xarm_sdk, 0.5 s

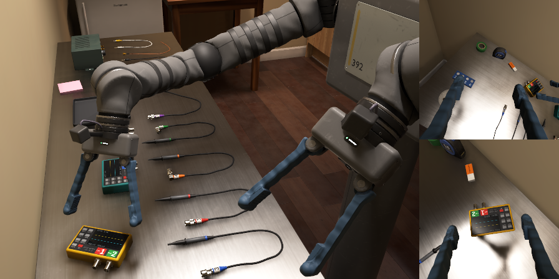R 714 -13 936, 32 42 -85, 79 -61 -1, 124. L 528 305 1114, 70 2 -72, 23 -95 20, 98. Camera 750 601 1490, -33 -77 -55, -92 40 -1
right.set_servo_cartesian([714.3, -12.8, 936.3, -179.6, -32.0, 52.1])
right.set_gripper_position(850)
left.set_servo_cartesian([528.2, 305.2, 1114.2, 164.3, -42.0, 24.3])
left.set_gripper_position(672)

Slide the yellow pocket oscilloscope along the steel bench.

right.set_servo_cartesian([720.0, -10.4, 887.3, -179.7, -32.0, 52.3])
left.set_servo_cartesian([528.0, 305.1, 1114.3, 164.3, -42.0, 24.3])
